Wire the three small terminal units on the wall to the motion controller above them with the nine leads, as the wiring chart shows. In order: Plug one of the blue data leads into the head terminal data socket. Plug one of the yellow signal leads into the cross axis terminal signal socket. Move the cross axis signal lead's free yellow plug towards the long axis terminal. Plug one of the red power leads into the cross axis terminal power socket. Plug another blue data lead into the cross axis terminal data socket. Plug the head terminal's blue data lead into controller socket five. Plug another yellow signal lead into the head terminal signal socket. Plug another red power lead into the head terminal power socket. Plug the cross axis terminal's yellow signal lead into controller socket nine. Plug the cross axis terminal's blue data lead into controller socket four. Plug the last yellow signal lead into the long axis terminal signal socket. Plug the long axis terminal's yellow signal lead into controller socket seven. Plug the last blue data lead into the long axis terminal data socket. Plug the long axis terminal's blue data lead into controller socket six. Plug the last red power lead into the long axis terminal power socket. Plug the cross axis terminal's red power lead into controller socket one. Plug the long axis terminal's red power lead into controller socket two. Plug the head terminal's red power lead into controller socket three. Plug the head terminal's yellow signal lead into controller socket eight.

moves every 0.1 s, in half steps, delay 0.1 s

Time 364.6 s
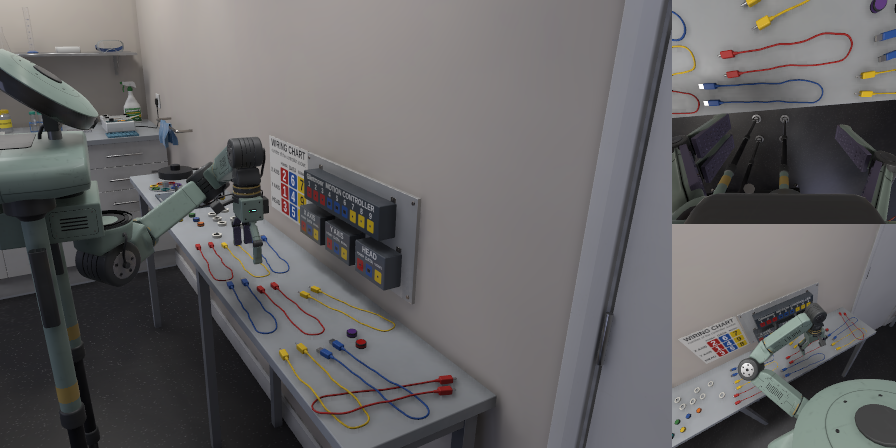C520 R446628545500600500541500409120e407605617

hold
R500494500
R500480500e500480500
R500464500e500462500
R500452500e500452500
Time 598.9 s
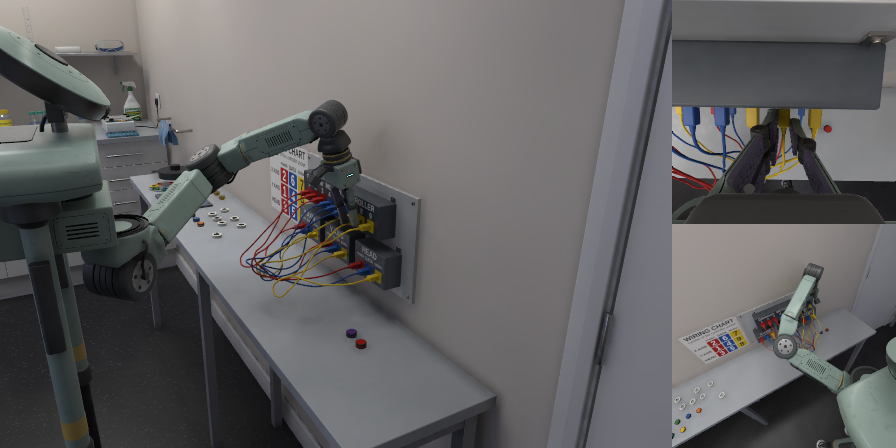C520 R507606551522597513550500414014e418584578

hold
hold
hold
hold
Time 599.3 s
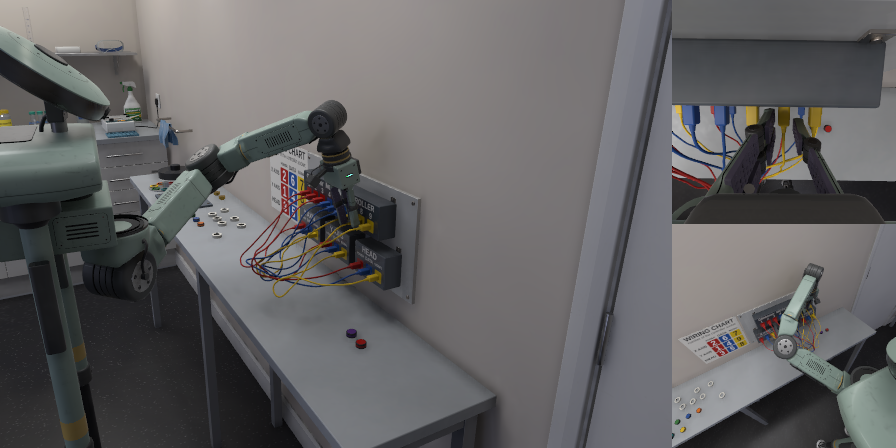C520 R507606551522597513550500414027e418584578

hold
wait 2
R495486497501500498500
R484472491504500493500
R461454480508500486500
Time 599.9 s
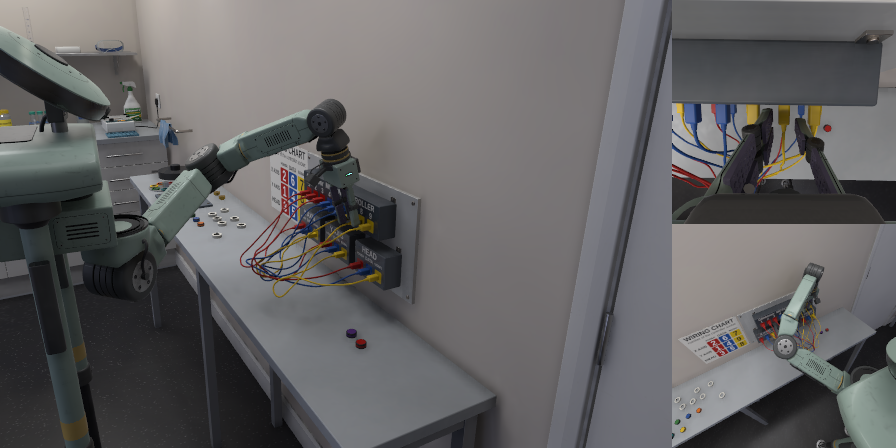C520 R506605551523596514550500414028e418584578

R433448472512502479500
R407452469515502474500
R390460468516502472500
R383464471514502476500
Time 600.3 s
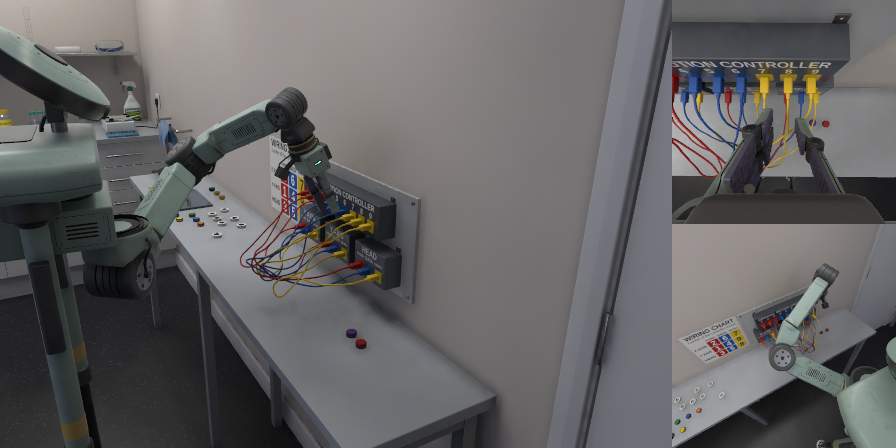C520 R491595545539589522550500413028e405580581

R386464475511500481500
R399466480508500486500
R416470483505500491500
R433474485503500495500e447492493
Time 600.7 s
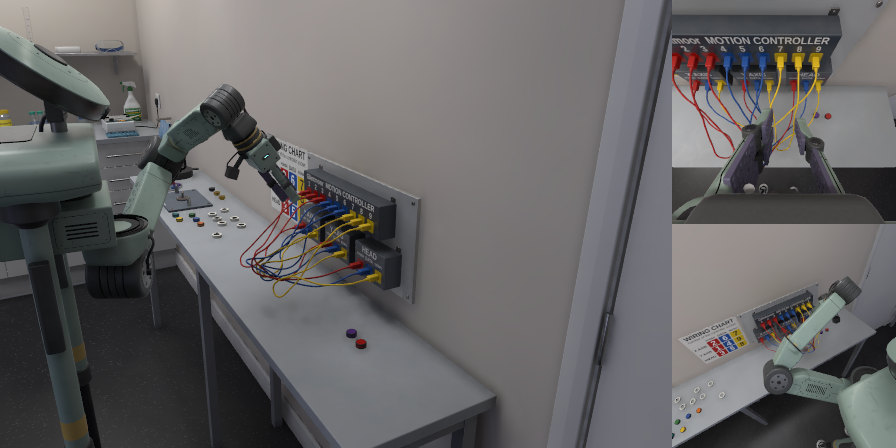C520 R469588540551581529549500413028e387580583

R447478489502498497500e444480485
R464482491e457482487
R478488494500500500500
R489496499
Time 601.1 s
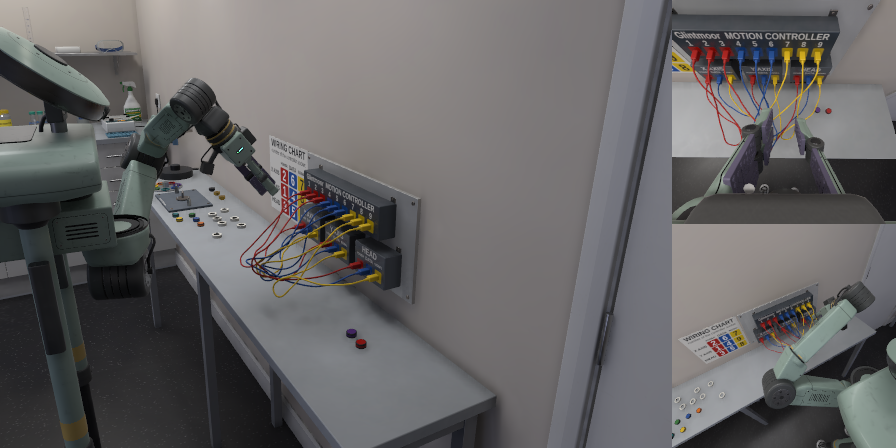C520 R459583538554579530550500413028e376578581

hold
R500500500500500500500
hold
R501500498500500500540
R500500500500500500540
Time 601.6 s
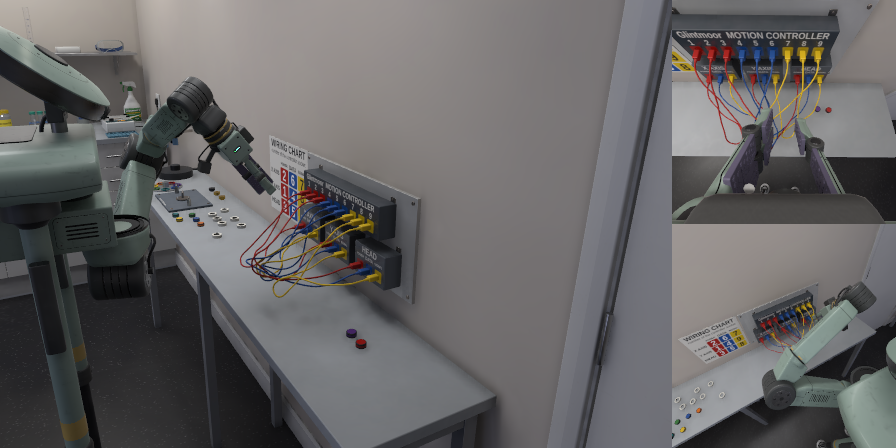C520 R458583538554579530550500413028e375578581

R500500500500500500540
R500500500500500500540
R500500500500500500540
R500500500500500500540
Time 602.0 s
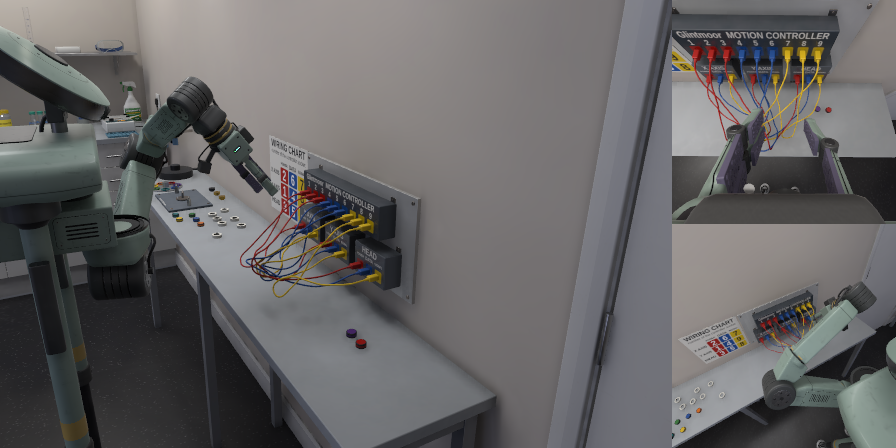C520 R458583538554579530550500413056e375578581

R500500500500500500540
R500500500500500500540
R500500500500500500540
R500500500500500500533
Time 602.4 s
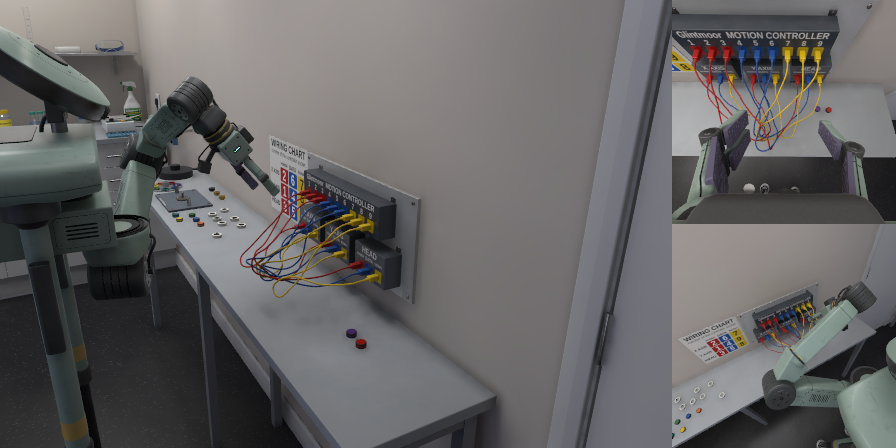C520 R458583538554579530550500413092e375578581

hold
hold
hold
hold
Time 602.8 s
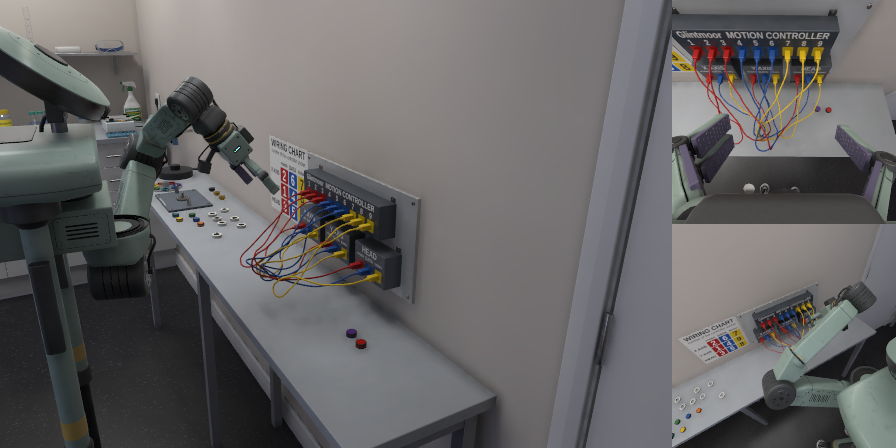C520 R458583538554579530550500413120e375578581

hold
hold
hold
hold
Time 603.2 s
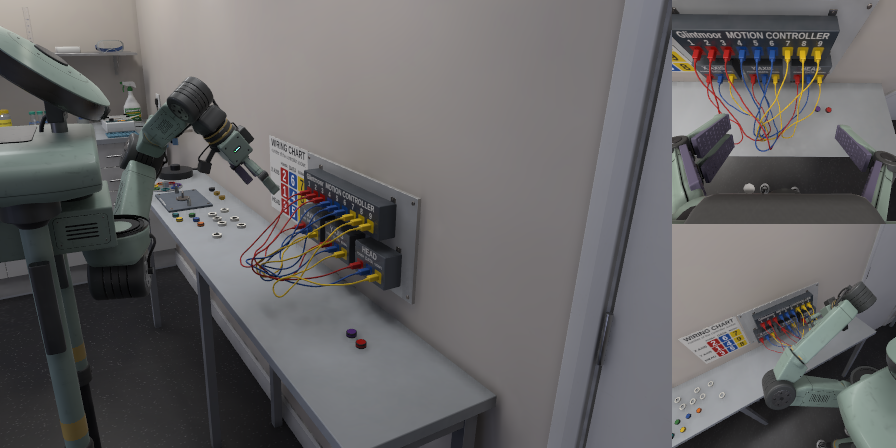C520 R458583538554579530550500413120e375578581

hold
hold
hold
hold
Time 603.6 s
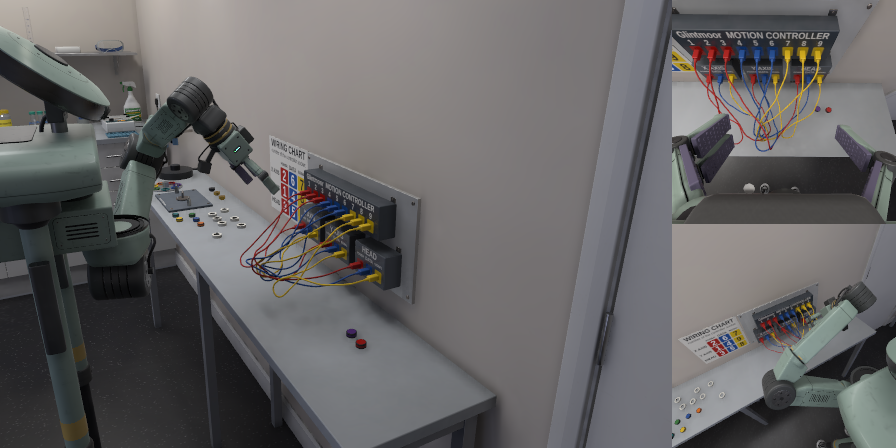C520 R458583538554579530550500413120e375578581

done
